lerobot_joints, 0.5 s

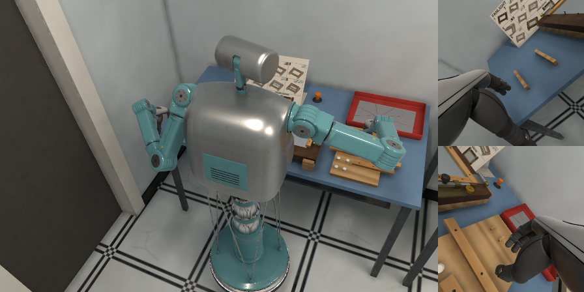R joints 5 73 -22 95 75 -35 -7, 431 -458 144, 2 -1 -100, 96 28 2, 37, tips 15 20 124, 21 73 126, 4 72 125. L joints -33 9 71 130 66 -89 -38, 151 490 196, 0 0 -100, -100 0 0, 96, tips 15 12 123, 21 -106 124, 4 -106 125. Torso joints 426. Base. Camera -910 -423 1401, 60 35 -72, 41 -91 -9
{"right_j1.pos": 4.6, "right_j2.pos": 73.1, "right_j3.pos": -21.6, "right_j4.pos": 95.0, "right_j5.pos": 74.5, "right_j6.pos": -34.5, "right_j7.pos": -7.4, "right_grip.pos": 39, "right_thumb_x.pos": 15.5, "right_thumb_y.pos": 20.4, "right_thumb_z.pos": 124.1, "right_index_x.pos": 21.4, "right_index_y.pos": 72.7, "right_index_z.pos": 125.5, "right_middle_x.pos": 4.0, "right_middle_y.pos": 72.4, "right_middle_z.pos": 125.0, "left_j1.pos": -32.8, "left_j2.pos": 8.7, "left_j3.pos": 70.8, "left_j4.pos": 130.1, "left_j5.pos": 66.4, "left_j6.pos": -88.9, "left_j7.pos": -38.1, "left_grip.pos": 100, "left_thumb_x.pos": 15.2, "left_thumb_y.pos": 12.0, "left_thumb_z.pos": 123.1, "left_index_x.pos": 21.2, "left_index_y.pos": -105.7, "left_index_z.pos": 124.2, "left_middle_x.pos": 4.1, "left_middle_y.pos": -106.2, "left_middle_z.pos": 125.3, "t1.pos": 426.1, "forward.pos": 0.0, "left.pos": 0.0, "turn_left.pos": 0.0}

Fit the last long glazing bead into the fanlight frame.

{"right_j1.pos": 8.8, "right_j2.pos": 68.2, "right_j3.pos": -21.3, "right_j4.pos": 83.4, "right_j5.pos": 67.4, "right_j6.pos": -36.3, "right_j7.pos": 2.7, "right_grip.pos": 39, "right_thumb_x.pos": 15.2, "right_thumb_y.pos": 20.1, "right_thumb_z.pos": 124.4, "right_index_x.pos": 21.4, "right_index_y.pos": 72.6, "right_index_z.pos": 125.5, "right_middle_x.pos": 4.1, "right_middle_y.pos": 71.6, "right_middle_z.pos": 124.9, "left_j1.pos": -32.8, "left_j2.pos": 8.7, "left_j3.pos": 70.8, "left_j4.pos": 130.1, "left_j5.pos": 66.4, "left_j6.pos": -88.9, "left_j7.pos": -38.1, "left_grip.pos": 100, "left_thumb_x.pos": 15.2, "left_thumb_y.pos": 12.0, "left_thumb_z.pos": 123.1, "left_index_x.pos": 21.2, "left_index_y.pos": -105.7, "left_index_z.pos": 124.2, "left_middle_x.pos": 4.1, "left_middle_y.pos": -106.2, "left_middle_z.pos": 125.3, "t1.pos": 426.1, "forward.pos": 0.0, "left.pos": 0.0, "turn_left.pos": 0.0}
